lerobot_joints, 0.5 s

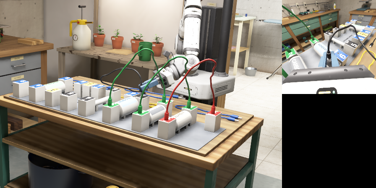R joints -38 39 110 -95 58 -35, 635 204 984, 78 -47 -41, -51 -86 0, 13. Torso joints 512. Base. Camera 1876 1263 1424, -73 -63 -28, -66 75 6
{"j1.pos": -37.7, "j2.pos": 38.7, "j3.pos": 109.8, "j4.pos": -94.7, "j5.pos": 58.4, "j6.pos": -34.9, "grip.pos": 12, "t1.pos": 512.1, "forward.pos": 0.0, "left.pos": 0.0, "turn_left.pos": 0.0}

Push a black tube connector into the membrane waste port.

{"j1.pos": -37.5, "j2.pos": 41.2, "j3.pos": 109.8, "j4.pos": -96.6, "j5.pos": 58.0, "j6.pos": -32.1, "grip.pos": 0, "t1.pos": 511.9, "forward.pos": -0.2, "left.pos": 0.0, "turn_left.pos": 0.0}
